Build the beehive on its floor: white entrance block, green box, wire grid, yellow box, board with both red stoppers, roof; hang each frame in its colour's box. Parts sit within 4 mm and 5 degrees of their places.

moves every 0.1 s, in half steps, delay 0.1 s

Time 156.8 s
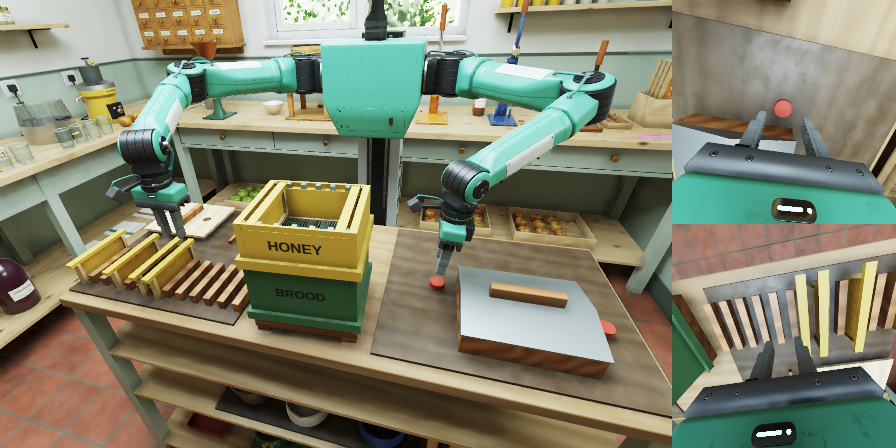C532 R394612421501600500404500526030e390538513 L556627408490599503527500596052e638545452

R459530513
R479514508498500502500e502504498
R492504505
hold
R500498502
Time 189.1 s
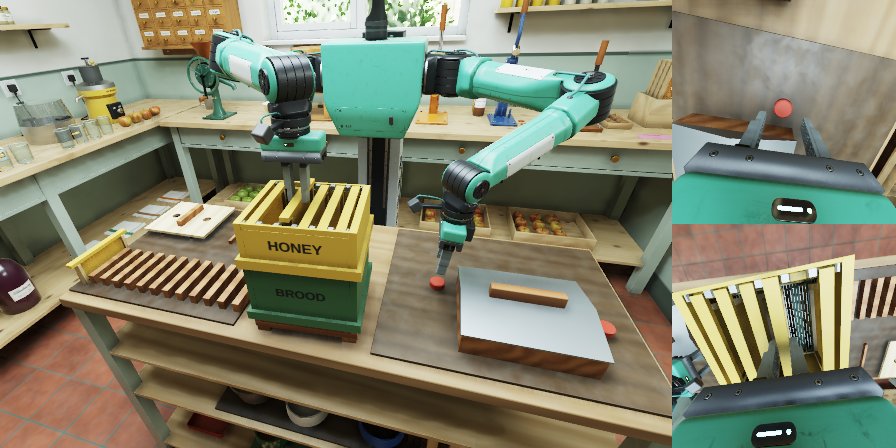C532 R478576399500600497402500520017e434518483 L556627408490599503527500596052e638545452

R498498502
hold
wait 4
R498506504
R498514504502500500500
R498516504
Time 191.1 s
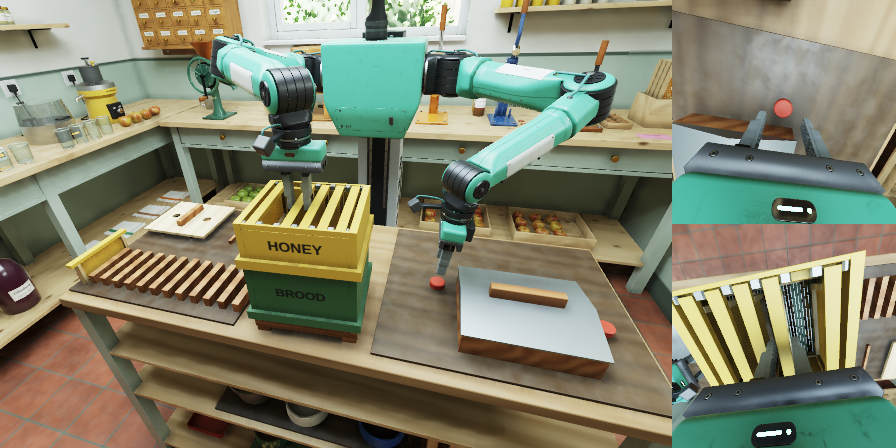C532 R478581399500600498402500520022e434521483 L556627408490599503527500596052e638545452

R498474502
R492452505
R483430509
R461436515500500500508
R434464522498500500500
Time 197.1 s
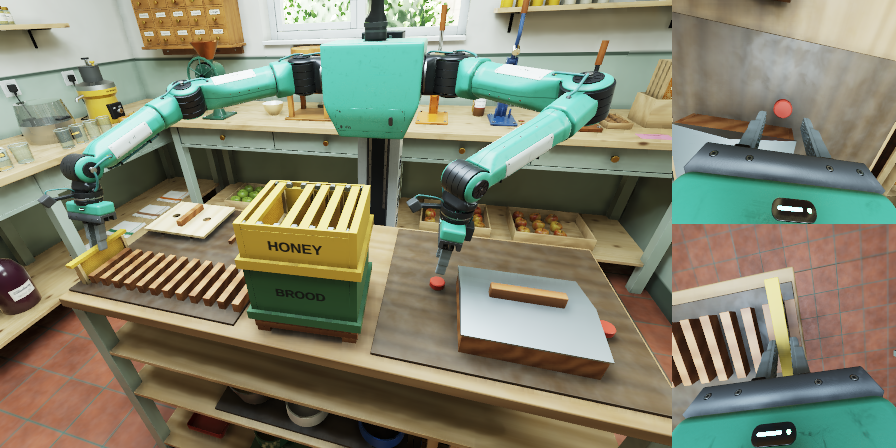C532 R332629439493597477404500527017e379551531 L555627408490599503527500596052e638545452

hold
hold
R502482502
R502464502
R502436504e498464504
R506412503e495456506
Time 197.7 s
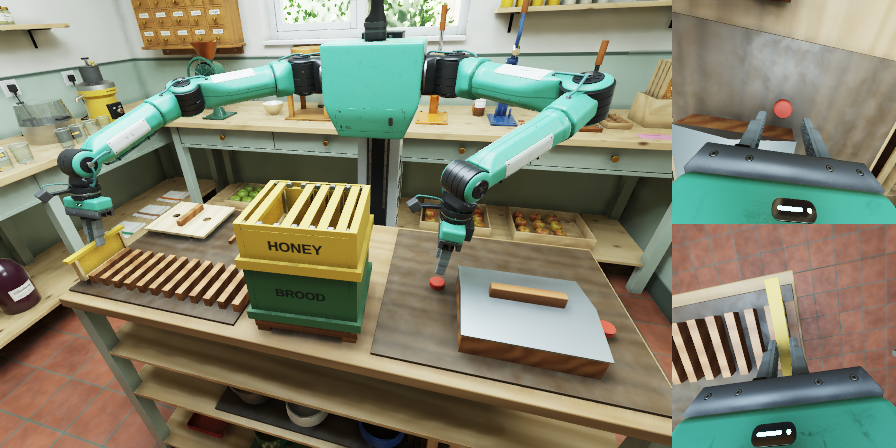C532 R332622439493597477404500527017e378547533 L555627408490599503527500596052e638545452

R518400498e497456508
R532406495
R553416487
R575434482
R587450479500498500500
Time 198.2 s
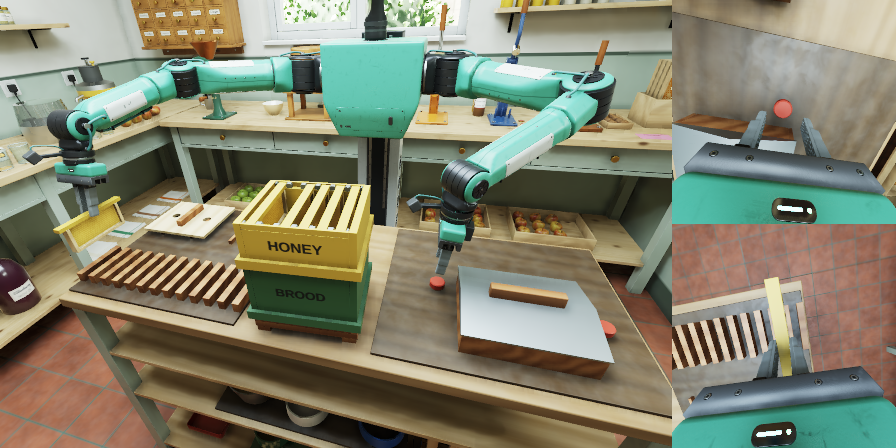C532 R343599436493597476404500527017e376535538 L555627408490599503527500596052e638545452

R592458476
R594462476500498498500
R594462474e512474477
R594462476500498500500
R594460476
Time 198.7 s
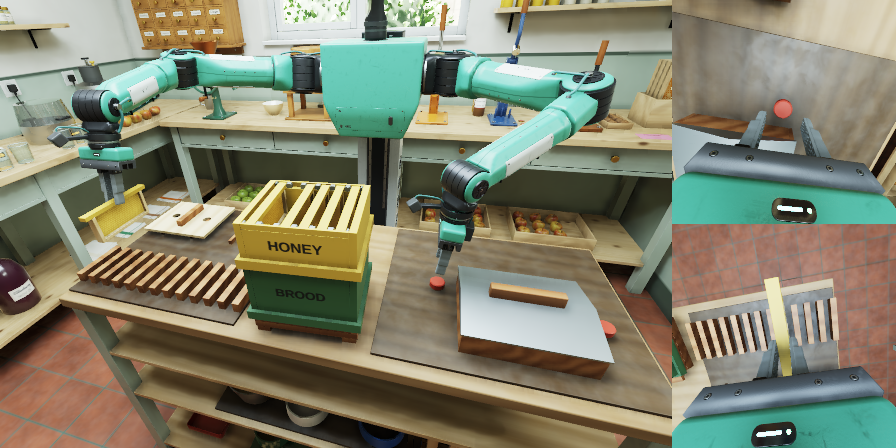C532 R368589429494597476403500526017e378528536 L555627408490599503527500596052e638545452

R594462476500498500500
R594462476
R592462476500498500500
R594462476
R594462476500498498500
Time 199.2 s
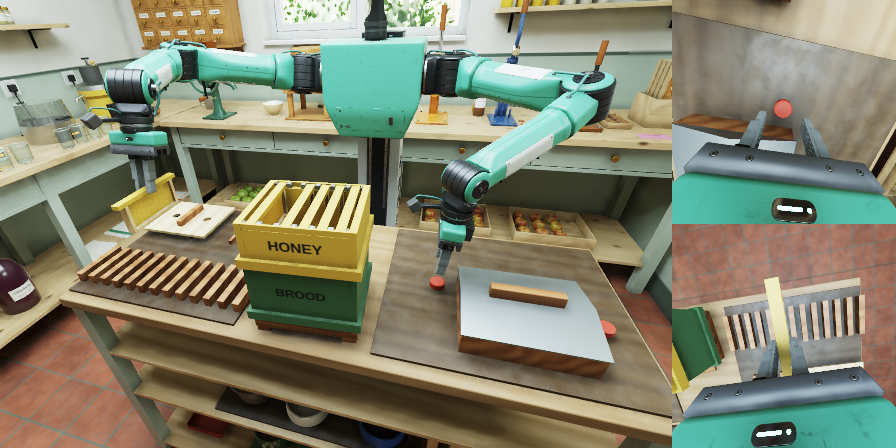C532 R394579422494597476403500524017e383523528 L555627408490599503527500596052e638545452

R594462476e532474455
R592462476500498500500e536472453
R592462476e540476450
R592462476500498500500e542478450
R594462476e546478450
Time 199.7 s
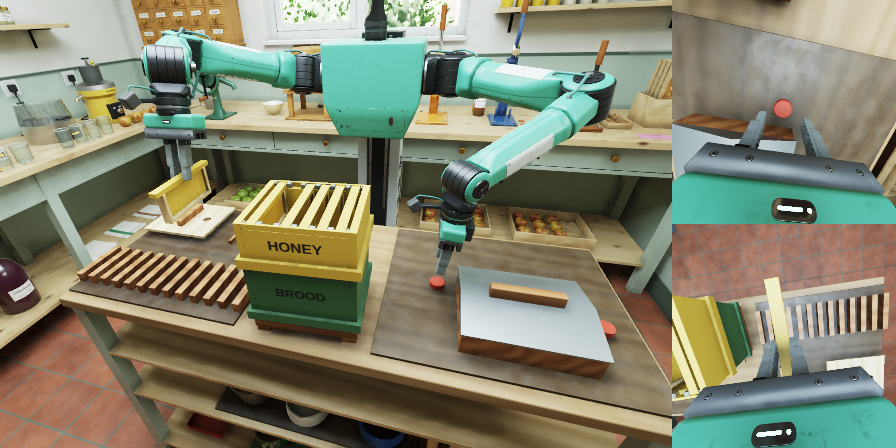C532 R420569414494597476403500523017e392516517 L556627408490599503527500596052e638545452

R594462476500498500500e548478452
R592462476
R590462476
R591466478500498500500
R589476478
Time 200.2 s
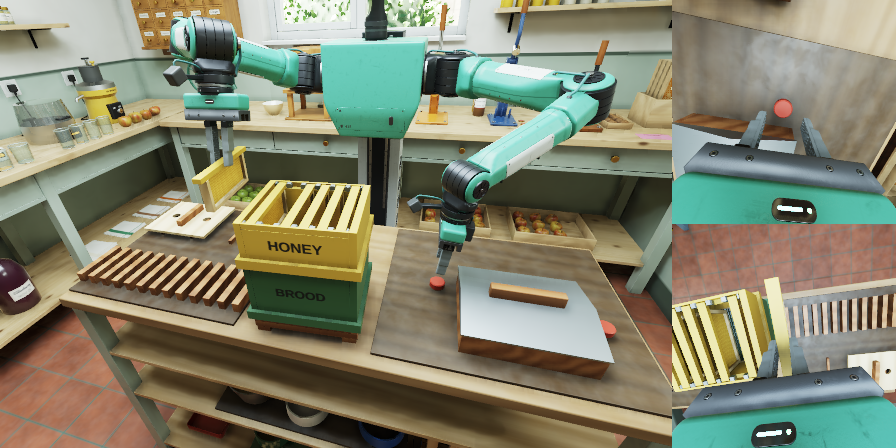C532 R445559407494597477402500522017e406509504 L556627408490599503527500596052e638545452

R587486479498498498500
R585494479
R583498479500498500500
R563498485
R540498493
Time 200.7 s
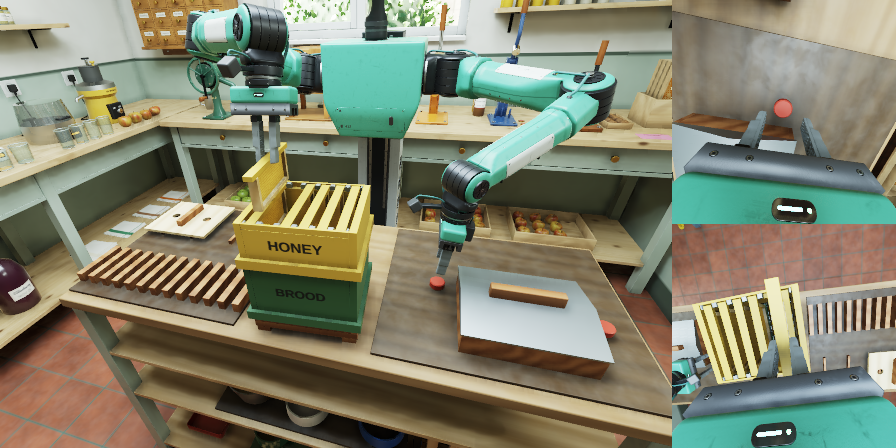C532 R468558401495597477402500520017e421508494 L556627408490599503527500596052e638545452

R516496499
R504496502
hold
hold
hold
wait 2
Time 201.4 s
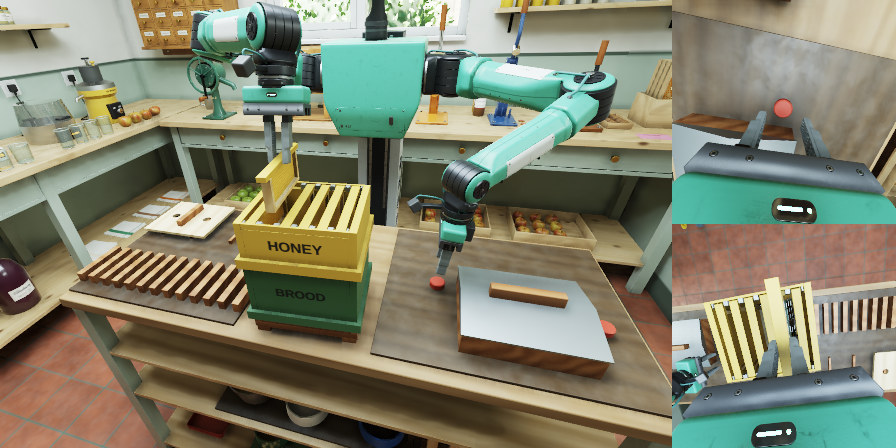C532 R471557400495597476402500520017e423508493 L556627408490599503527500596052e638545452

R494500504
hold
hold
hold
R498508504e504502498
R498524504
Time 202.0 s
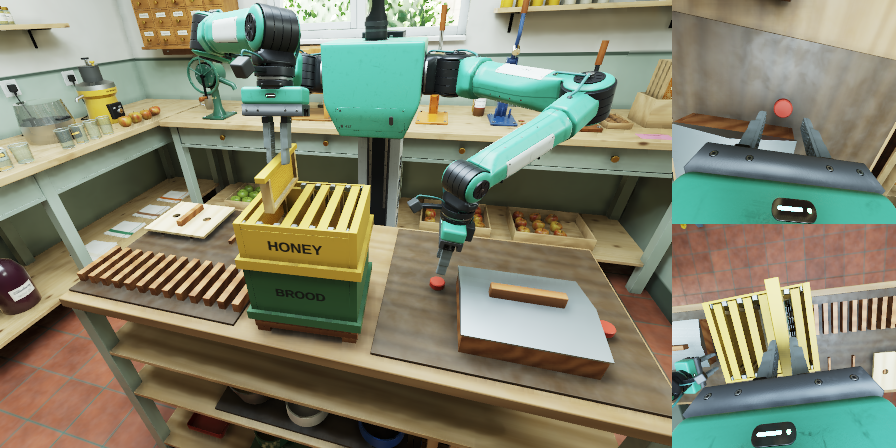C532 R470558400495597476402500520017e422508493 L556627408490599503527500596052e638545452

R498544502
R498562502
R498566502
R498560504
R498546504
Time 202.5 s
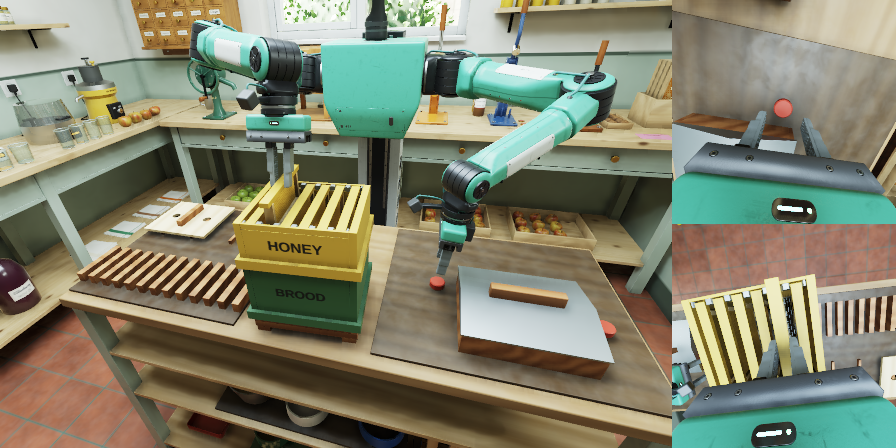C532 R470573400495597476402500520017e420515491 L556627408490599503527500596052e638545452

R498528504
R498518504
R498512502
R498506502
R498502502
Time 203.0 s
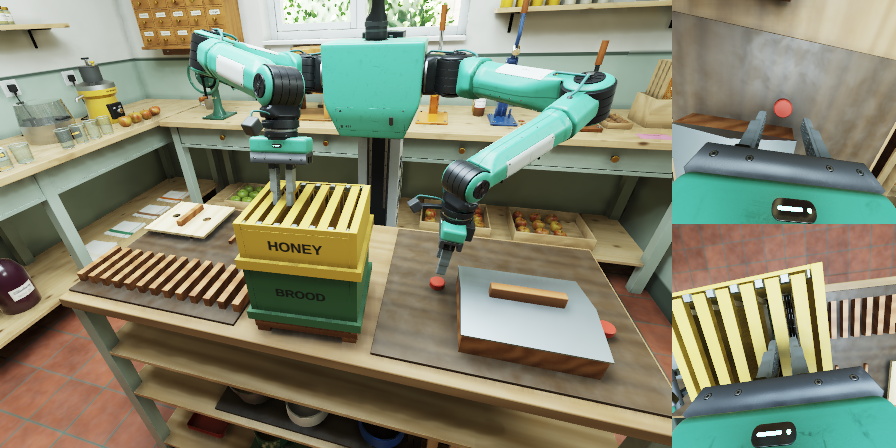C532 R470580400495597476402500520017e420518491 L556627408490599503527500596052e638545452

hold
hold
R500500504500500500510
R500500504500500500505
hold
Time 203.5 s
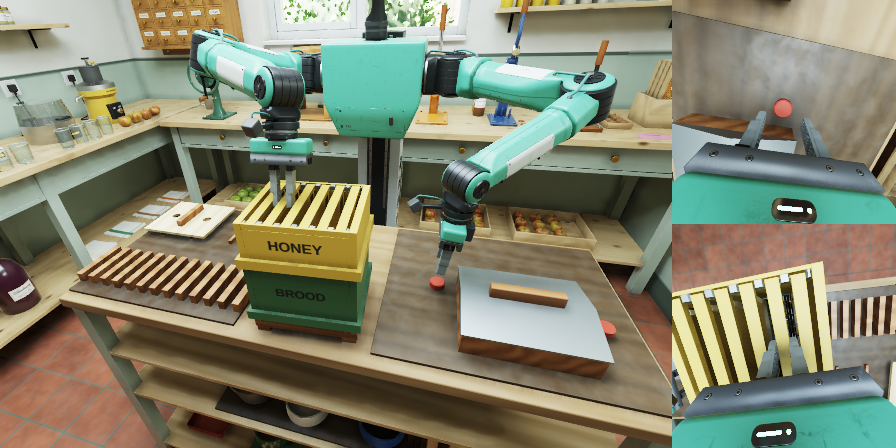C532 R470581400495597476402500520022e420518491 L556627408490599503527500596052e638545452

R498498502
R498490502
R498480504
R496462504
R493442507502500500500
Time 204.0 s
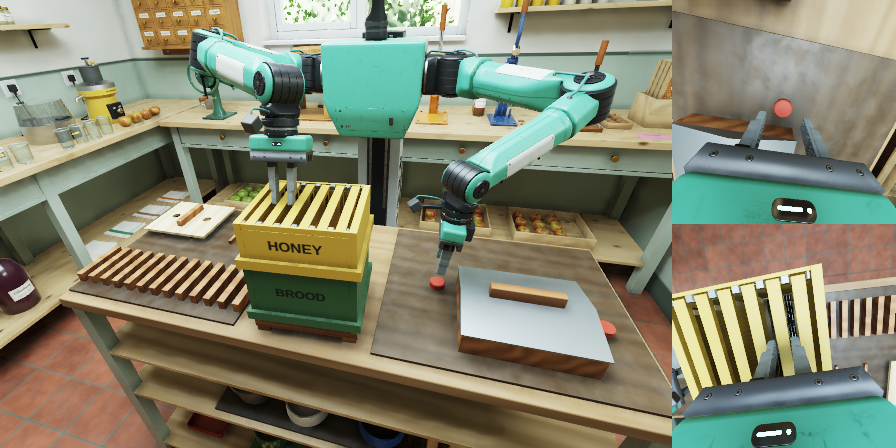C532 R470576400495597476402500520022e420516491 L556627408490599503527500596052e638545452

R477440514508500497500
R454452524516500497500
R437466533522500496500
R431476536526500494500
R440482531522500494500
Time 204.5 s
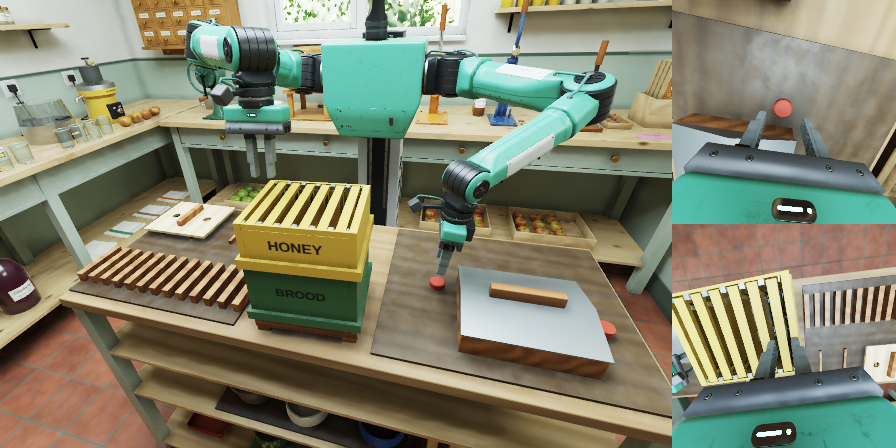C532 R457565407498600492402500520022e415513495 L556627408490599503527500596052e638545452

R462488523514500497500
R479494514508500499500
R491496507
hold
hold
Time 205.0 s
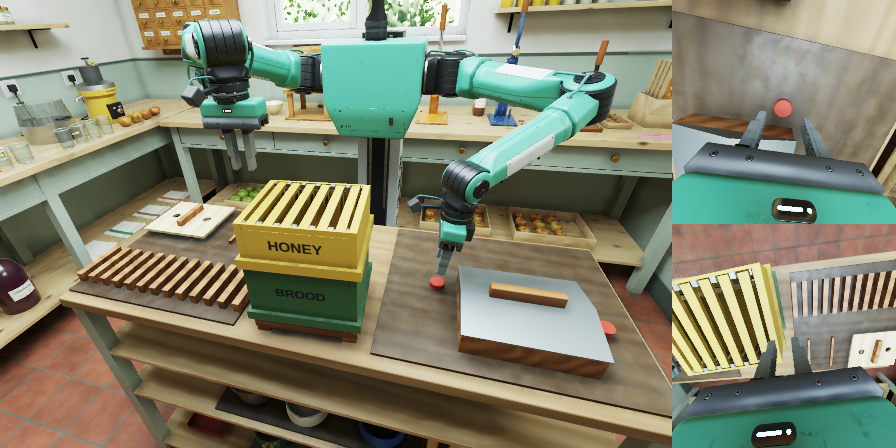C532 R451563409500600499402500520022e414513496 L556627408490599503527500596052e638545452

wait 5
R491506513500500500514e496500502
R480514526
R462526543
R447536559500502500500
R438542569
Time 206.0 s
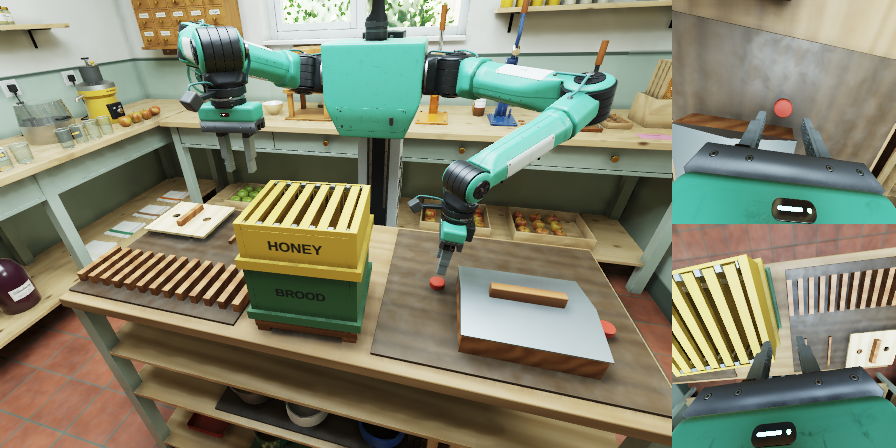C532 R445568416500600499402500520036e404514504 L556627408490599503527500596052e638545452

R436544572
R438546569502502498500
R440546569
R440546571500502500500e449520564
R438544571e455516564
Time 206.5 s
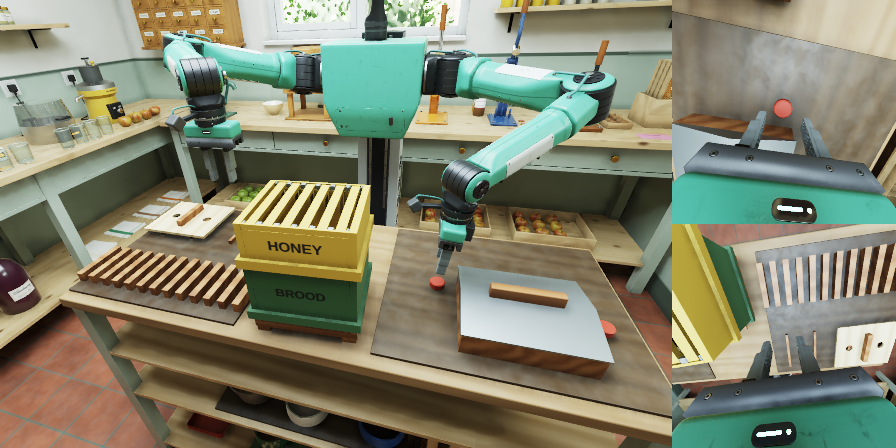C532 R428581435500600499402500522036e387520522 L556627408490599503527500596052e638545452

R438544571500502500500
R440546569
R439546567
R438544569502502500500
R440544569
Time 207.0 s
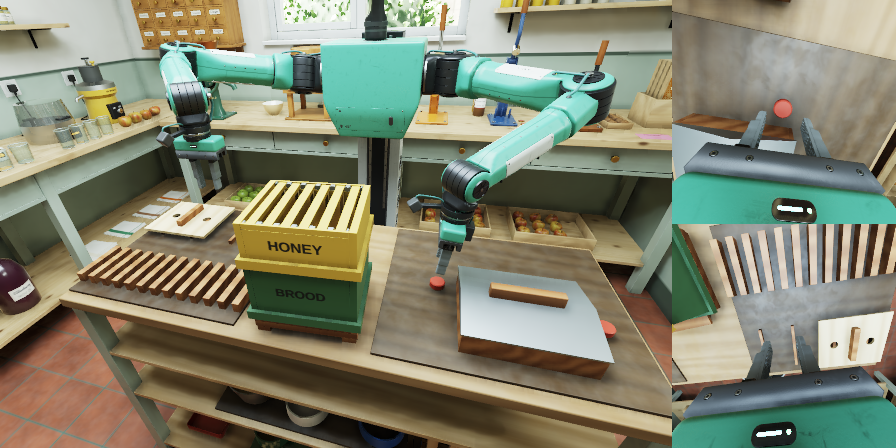C532 R411594454500600499403500523036e375528543 L556627408490599503527500596052e638545452

R442544569500502500500
R440546569
R438546569e486518567
R440546569500502502500e489516565
R442542569
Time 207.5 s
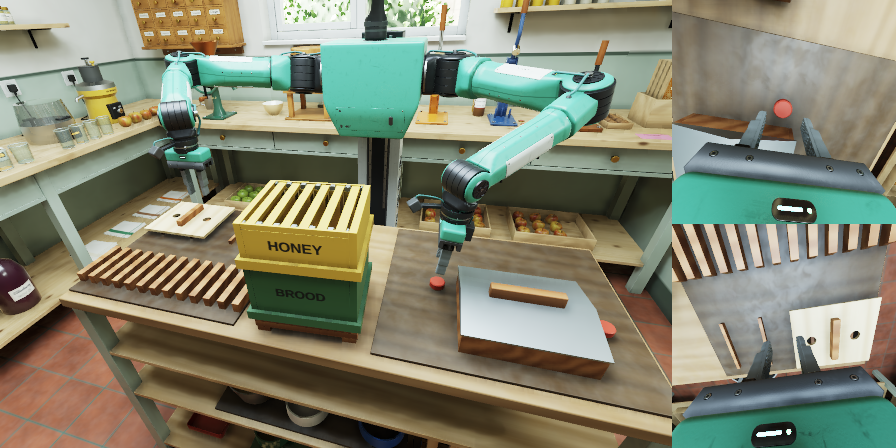C532 R393607472500600499403500525036e370534564 L555627408490599503527500596052e638545452

R440544569500502500500
R440544569
R441544567500502500500
R447540561
R462528545
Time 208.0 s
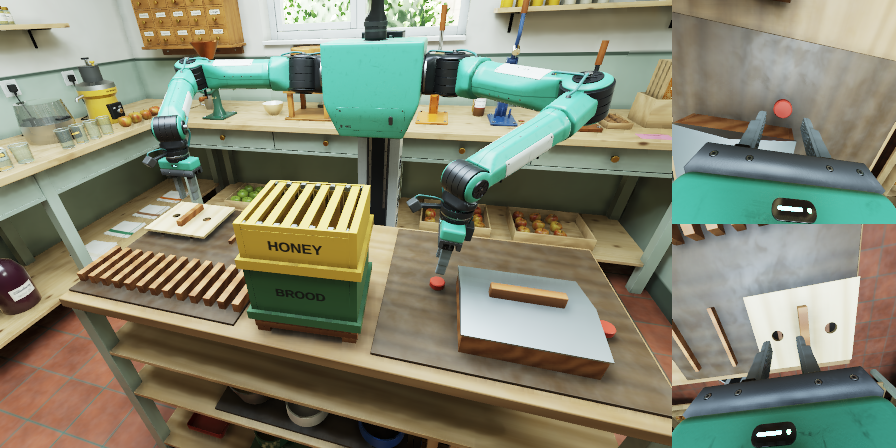C532 R376620491500600499404500526036e370541583 L555627408490599503527500596052e638545452

R478516528
R491506513
R496500504
hold
hold
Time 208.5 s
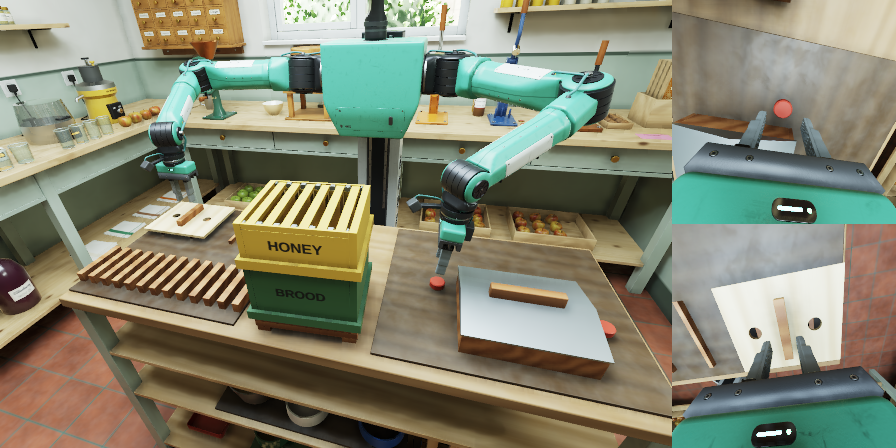C532 R371624496500600499404500526036e370542587 L555627408490599503527500596052e638545452

hold
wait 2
R504496502
hold
R504496500
hold
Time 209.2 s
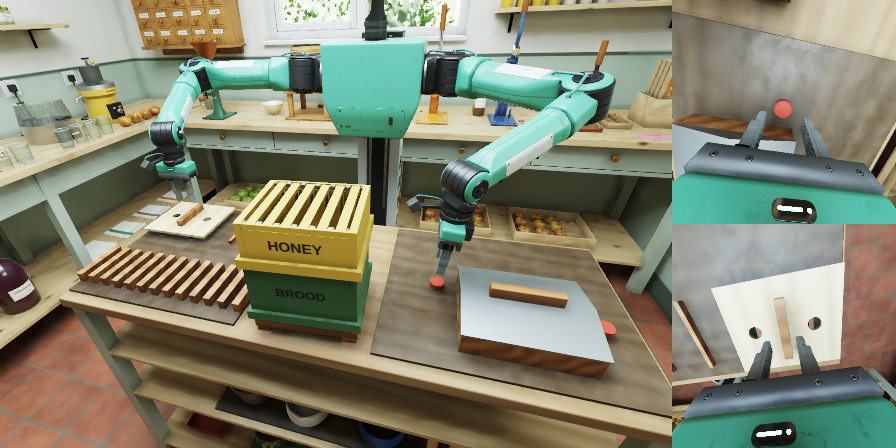C532 R371624496500600499404500526036e370542587 L555627408490599503527500596052e638545452

R502498502
R502500502
R502510502
R500522502
R500534502500502500500
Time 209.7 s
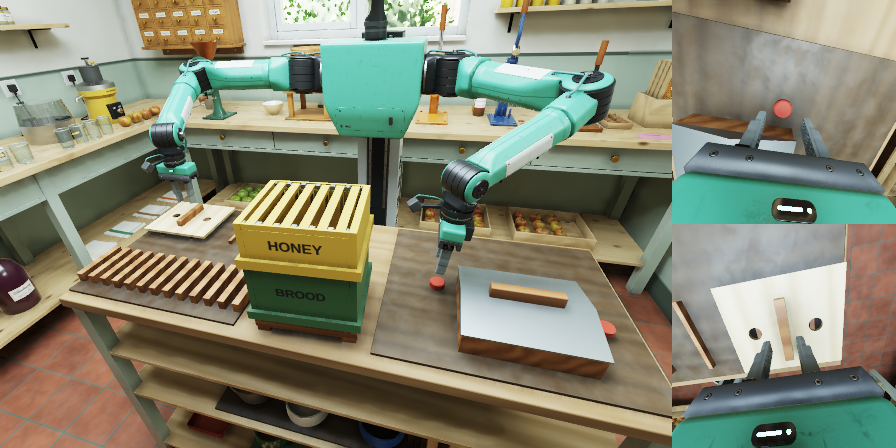C532 R371626496500600499404500526036e370542586 L555627408490599503527500596052e638545452

R500544504
R502542502
R502534502
R502526502
R502518502
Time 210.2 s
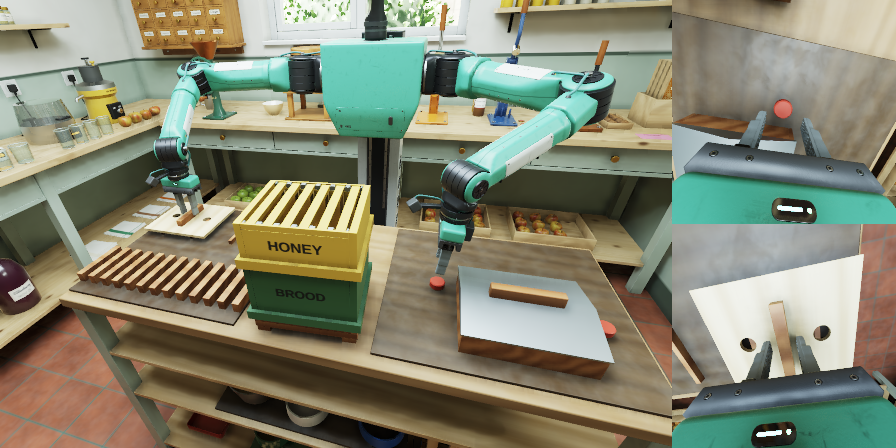C532 R371637496500600500404500527036e370543582 L555627408490599503527500596052e638545452

R502510502
hold
hold
R502496502500500500464
hold
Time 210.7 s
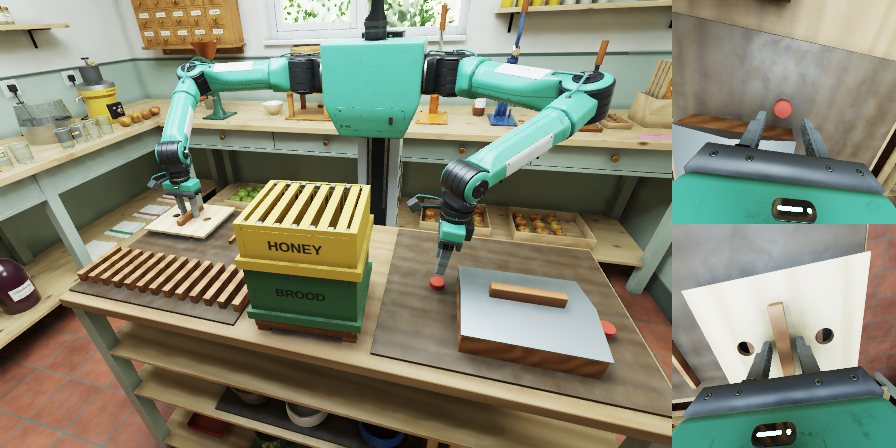C532 R371639496500600500404500527022e370543582 L555627408490599503527500596052e638545452

hold
hold
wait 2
R502482500
R502462500
R504434500
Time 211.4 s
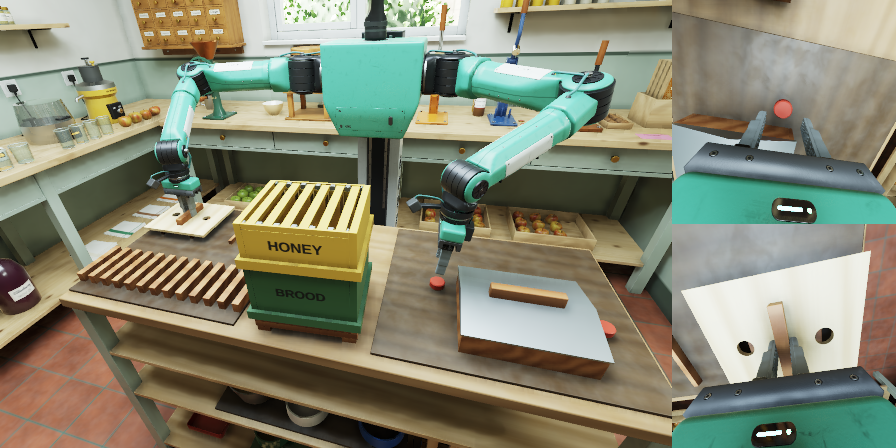C532 R371635496500600499404500527018e370543583 L555627408490599503527500596052e638545452

R506410499
R517400489e501482506 Le496502496
R532404475
R547418460500498500500
R560432449
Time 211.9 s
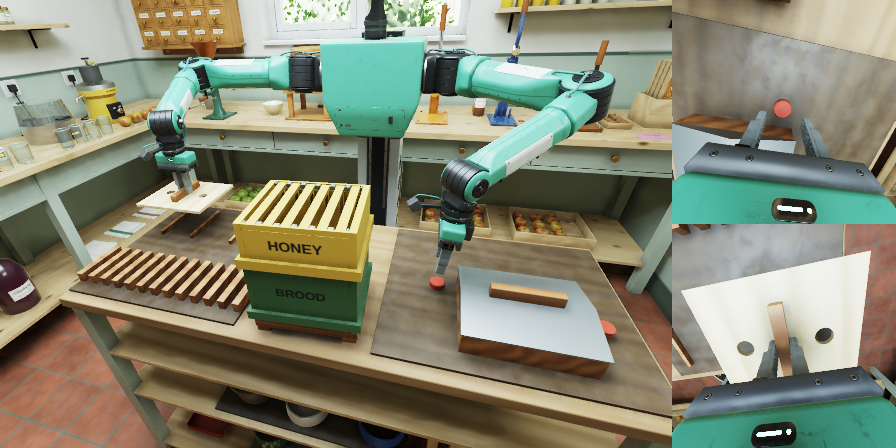C532 R378611491500600499404500527018e370539583 L555627408490599503527500596052e638545452

R567440442
R569444442e502470424
R569444442500498500500e505464421
R569444442
R569446442
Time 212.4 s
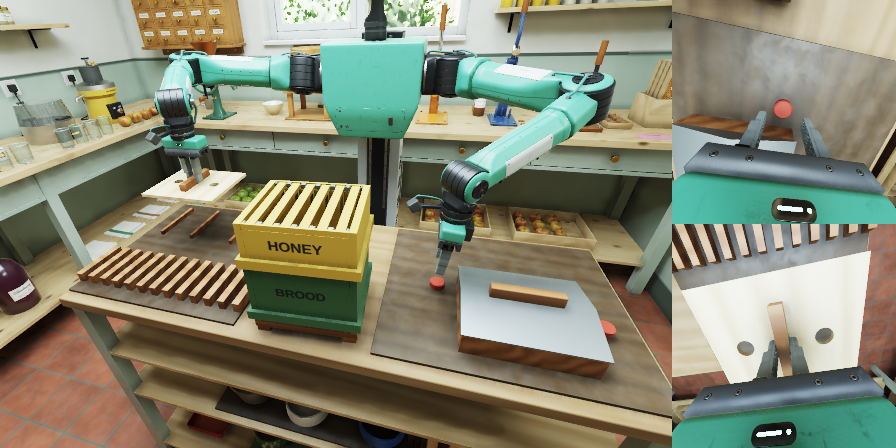C532 R396596474500600500403500526018e370532564 L555627408490599503527500596052e638545452

R569446442500498500500
R569446440
R569448440
R569446442498498500500e529464421
R569446442e534462423
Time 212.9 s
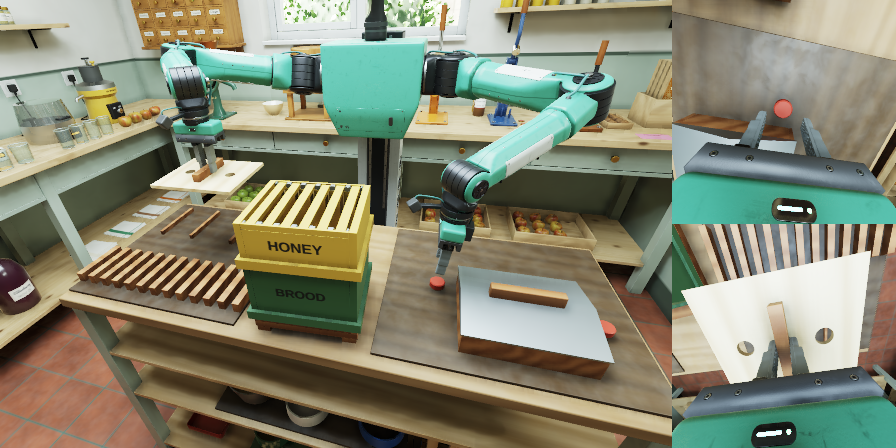C532 R415582457500600500403500524018e376523543 L555627408490599503527500596052e638545452

R569448442e539466420
R569454440e545472418
R573462438500498500500e549478418
R575472435e555480417
R577482433
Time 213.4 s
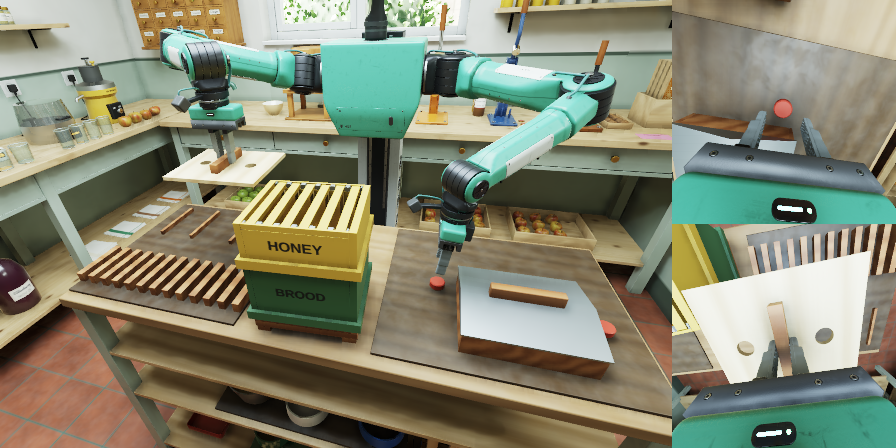C532 R435571440500600500403500523018e389515521 L556627408490599503527500596052e638545452

R577490433498498500500
R579494433
R577494433
R577496433498498500500
R577496433
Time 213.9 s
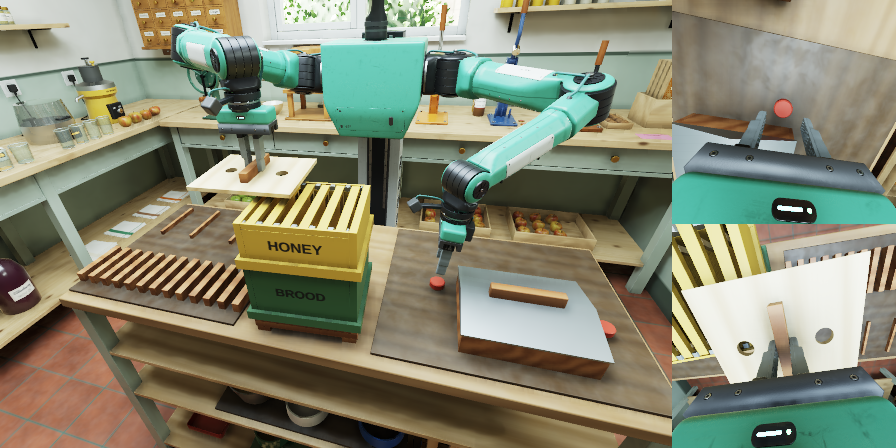C532 R457570420500600500402500522018e408514501 L556627408490599503527500596052e638545452

R577496433
R577494433500498500500
R573494436
R567496442498498500500
R549496458
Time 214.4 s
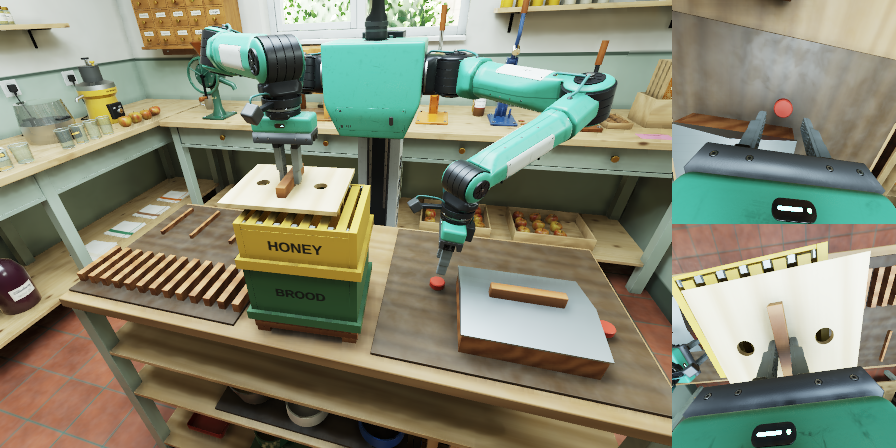C532 R478569401500600500402500520018e433517484 L556627408490599503527500596052e638545452

R526496476
R509496491
R502496500
hold
hold
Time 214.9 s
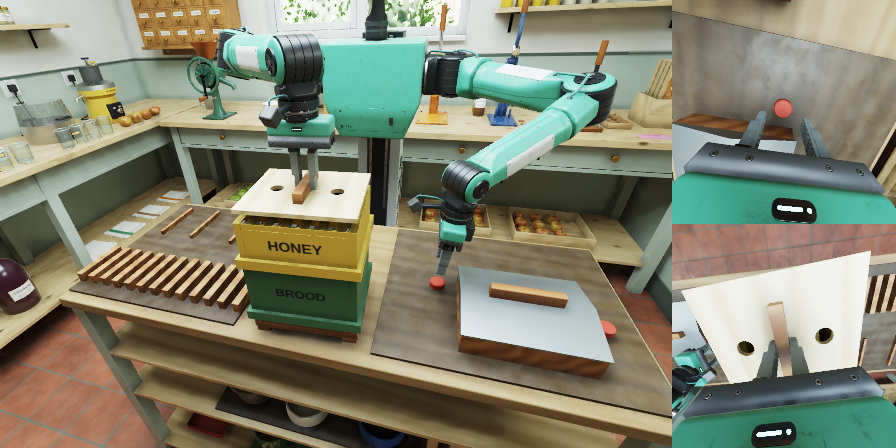C532 R483569398500600500402500520018e440517482 L556627408490599503527500596052e638545452

hold
hold
R496498504
R493498507
hold
hold
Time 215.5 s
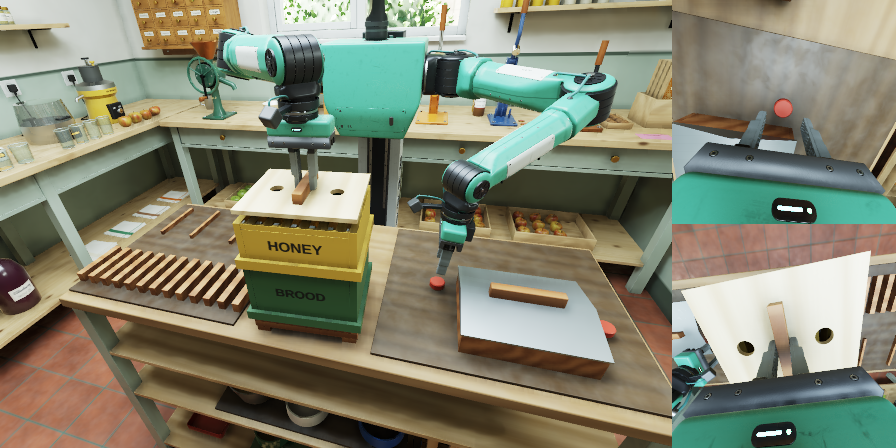C532 R482569398500600500402500520018e439517482 L556627408490599503527500596052e638545452

hold
hold
hold
hold
R498508504
R500518504
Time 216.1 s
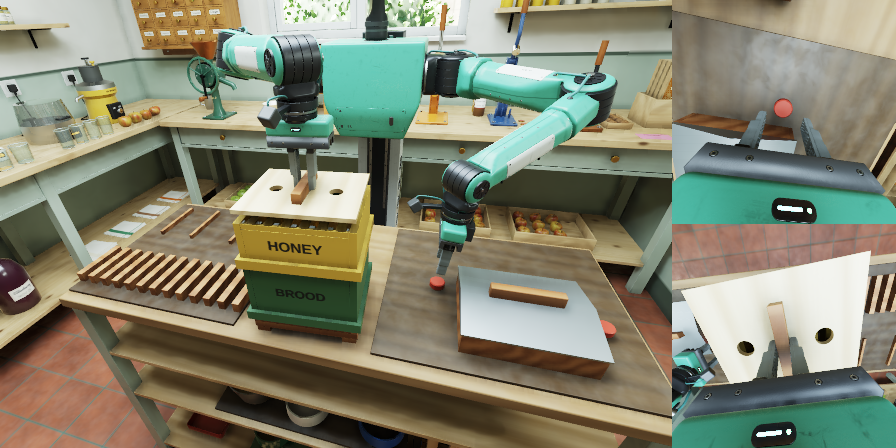C532 R482570398500600500402500520018e439518482 L556627408490599503527500596052e638545452

R500520504
R498514504e504506498
R498508504e506504498
R498502504e506504499
hold
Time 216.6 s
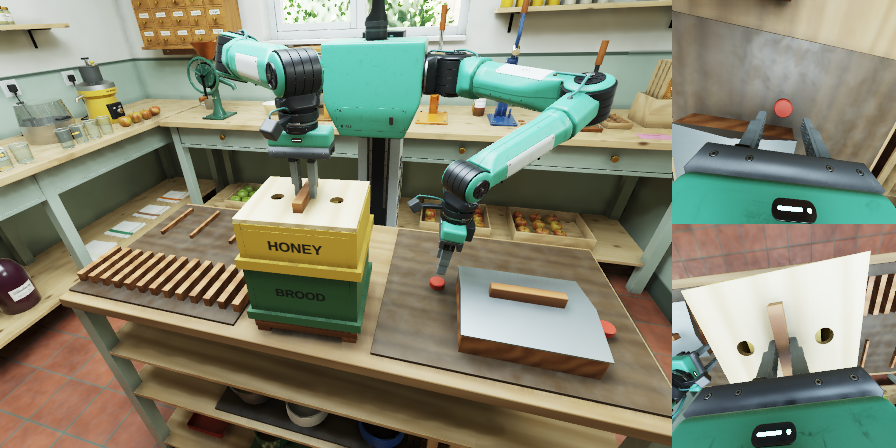C532 R482574398500600500402500520018e438519482 L556627408490599503527500596052e638545452

hold
R498498504
hold
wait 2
R498498502500500500519 L498508502
L498520504
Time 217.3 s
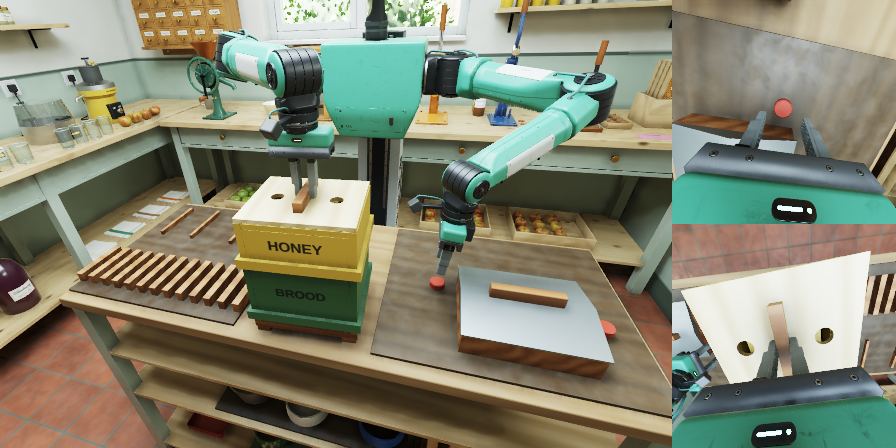C532 R482574398500600500402500520025e438519482 L556628408490599503527500596052e638546452

L500536504
L500544502
R498498504 L498542502
L498534502
L498526502
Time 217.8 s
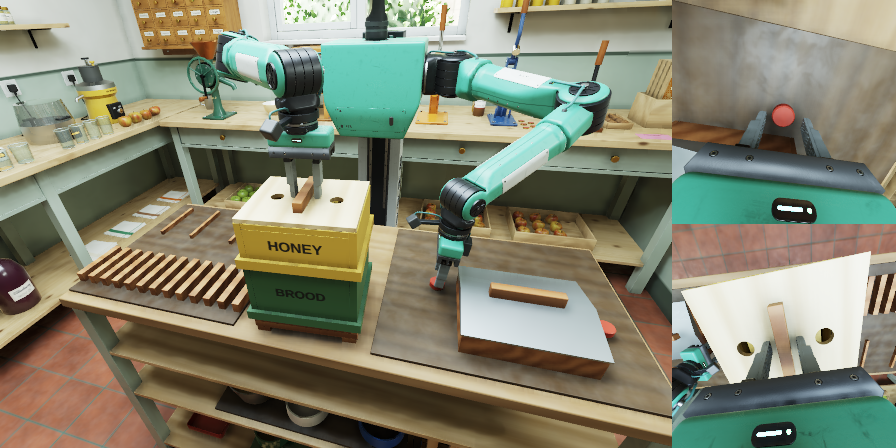C532 R482574398500600500402500520037e439519482 L556639408490599503527500596052e636551451

L498518504
L498508502
hold
L500498502
L500498504500500500460
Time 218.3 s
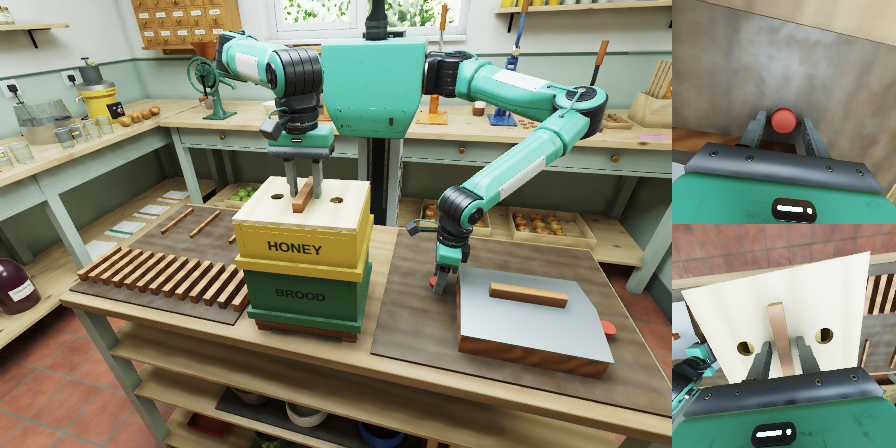C532 R482574398500600500402500520037e439519482 L556642408490599503527500596052e636552451

L498498504500500500460
L498498502498500500460
L498498502498500500490
L500498502500500500490
L500498502500500500490
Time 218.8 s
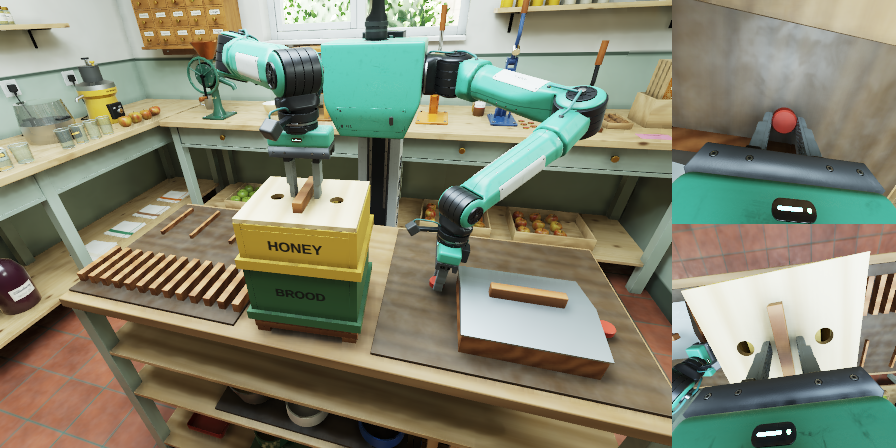C532 R482574398500600500402500520037e439519482 L556642408490599502527500596035e636552451

hold
hold
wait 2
R498486504 L498482502
R498470504 L498462502
R497442510 L498434502
